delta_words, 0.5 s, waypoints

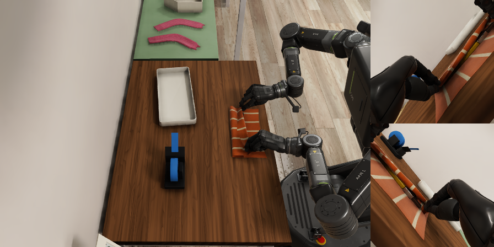R 230 1052 1057, -71 71 2, -68 -66 -32, 0, tips 16 48 124, 25 46 124, 6 50 127, -10 43 56, -22 42 51. L 225 1052 837, -71 71 2, 66 66 -36, 0, tips 16 -40 125, 25 -48 125, 7 -49 126, -10 -43 56, -22 -42 51. Base. Camera 1078, -1 74 68, 100 1 0

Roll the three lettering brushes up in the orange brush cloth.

R left 56 up 29 away 2 tipright 18t506541472i491480489m497475483r500500500l501500500 L left 57 up 29 away 2 tipright 18t507455472i490522488m496523484r500500500l501500500 B500500500
